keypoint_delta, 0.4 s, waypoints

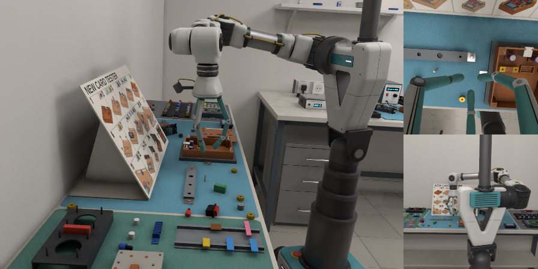R 34 326 910, 5 100 0, 46 -3 89, 31, tips 0 -22 200, 19 11 199, -19 11 200. Base. Camera 398, 2 31 95, 100 -6 0

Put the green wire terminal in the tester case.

R545499361490500499482502503t500500500i500500500m500500500 B500500500
